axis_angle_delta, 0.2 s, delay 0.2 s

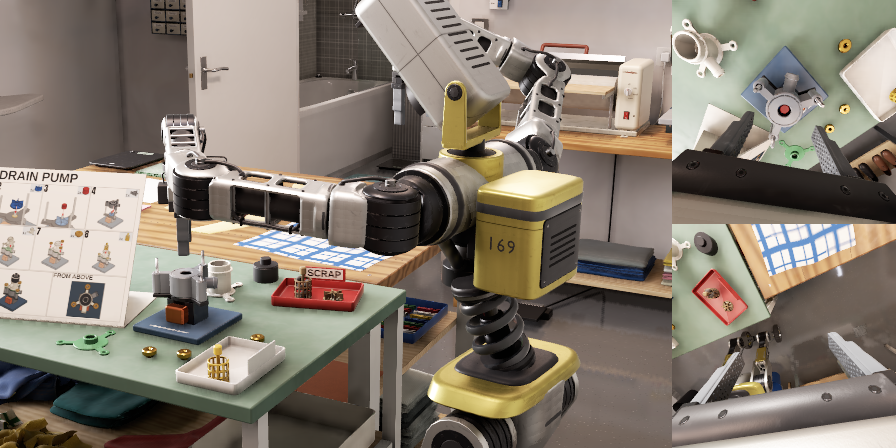R 369 -350 360, 0 0 -100, 0 -100 0, 110. L 557 140 167, 0 0 -100, -67 74 0, 76. Base. Camera -723 1377 704, 58 -77 -27, -80 -60 0

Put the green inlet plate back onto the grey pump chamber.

right position: 0.0 0.0 0.0
left position: -0.1 0.0 0.2; rotation: 0.41 0.86 0.31 0.2
base: 0.0 0.0 -0.2
